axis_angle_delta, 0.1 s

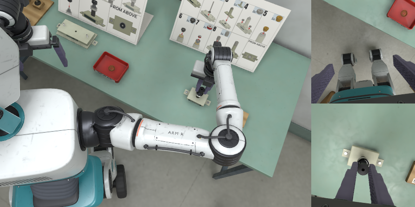R 234 -599 94, 0 -1 -100, -45 -89 1, 23. L 302 -38 285, 0 0 -100, 0 -100 0, 128. Base. Camera -147 -298 1044, 34 -10 -94, -14 -99 6

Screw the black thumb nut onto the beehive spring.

right position: 0.0 0.0 -0.6; gripper: 1.7
base: 0.0 0.0 0.0
